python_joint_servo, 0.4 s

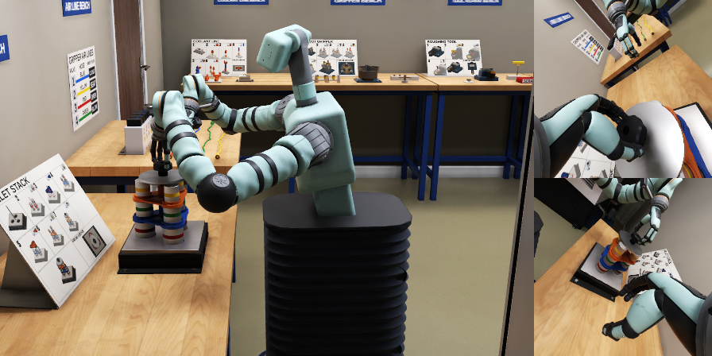R joints 63 58 -20 122 124 -105 33, 443 -134 240, 0 0 -100, 35 94 0, 49, tips 13 8 105, 18 70 105, 4 70 105. L joints 66 59 -19 116 122 -105 35, 478 149 260, 1 -2 -100, -48 88 -2, 44, tips 13 -9 105, 18 -66 106, 4 -66 106. Torso joints 175. Base. Camera 225 1801 707, -2 -96 -28, -100 2 0
right.servo_j([1.100, 1.007, -0.351, 2.124, 2.169, -1.825, 0.568])
right.gripper.move(0.049)
right.move_thumb(0.013, 0.008, 0.105)
right.move_index(0.018, 0.070, 0.105)
right.move_middle(0.004, 0.070, 0.105)
left.servo_j([1.146, 1.021, -0.338, 2.027, 2.130, -1.835, 0.616])
left.gripper.move(0.044)
left.move_thumb(0.013, -0.009, 0.105)
left.move_index(0.018, -0.066, 0.106)
left.move_middle(0.004, -0.066, 0.106)
torso.move(0.175)
base.move(0.000, 0.000, 0.000)

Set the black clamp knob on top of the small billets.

right.gripper.move(0.050)
left.servo_j([1.141, 1.021, -0.336, 2.028, 2.131, -1.834, 0.612])
left.gripper.move(0.054)
left.move_thumb(0.013, -0.003, 0.105)
left.move_index(0.018, -0.073, 0.105)
left.move_middle(0.004, -0.073, 0.106)
